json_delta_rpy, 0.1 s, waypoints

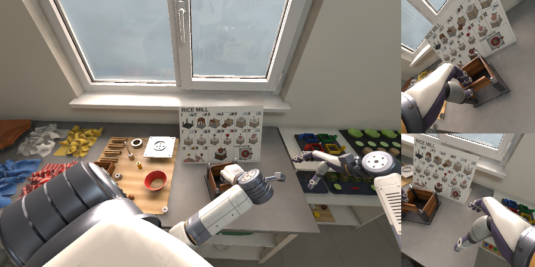R 640 22 202, -31 30 -90, 70 72 0, 96, tips 15 -12 123, 21 106 124, 4 106 125, -13 107 122, -28 104 102. L 456 201 140, 1 7 -100, -53 -84 -7, 1, tips 16 -40 123, 24 -56 125, 6 -57 125, -10 -43 56, -22 -42 51. Base. Camera 111 56 754, 53 49 -69, 68 -74 0

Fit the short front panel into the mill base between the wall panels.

{"right": {"position": {"x": 0.1, "y": 0.3, "z": -0.2}, "rotation": {"roll": 0.0, "pitch": 0.0, "yaw": 0.5}, "thumb": {"thumb_x": -0.1, "thumb_y": 0.1, "thumb_z": 0.0}, "index": {"index_x": 0.0, "index_y": -0.1, "index_z": 0.0}, "ring": {"ring_x": 0.0, "ring_y": -0.1, "ring_z": 0.0}, "little": {"little_x": 0.0, "little_y": -0.1, "little_z": 0.0}}, "left": {"position": {"x": 0.0, "y": 0.8, "z": -8.1}, "grip": 0.00, "thumb": {"thumb_x": 2.9, "thumb_y": -16.8, "thumb_z": -7.0}, "index": {"index_x": -2.1, "index_y": 9.8, "index_z": -3.9}, "middle": {"middle_x": -0.3, "middle_y": 7.0, "middle_z": -3.3}, "ring": {"ring_x": -0.2, "ring_y": 0.5, "ring_z": -0.2}, "little": {"little_x": 0.7, "little_y": 0.9, "little_z": -0.1}}, "base": {"forward": 0.0, "left": 0.1, "turn_left": 0.0}}
